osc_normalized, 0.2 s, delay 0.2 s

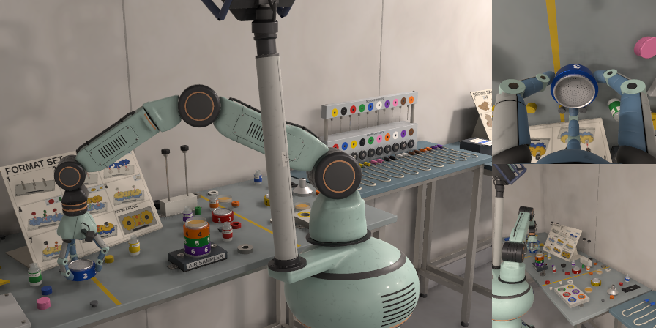R 292 559 894, 0 0 -100, 50 86 0, 65, tips 0 -40 146, 36 20 146, -36 20 146. Base. Camera -1051 988 1539, 79 -55 -27, -58 -81 -2

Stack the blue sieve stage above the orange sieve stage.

[-0.041, -0.216, 0.109, 0.000, 0.000, 0.000, 0.29, 0.000, 0.000, 0.000, 0.000, 0.000, 0.000, 0.000, 0.000, 0.000, 0.000, 0.000, 0.000]
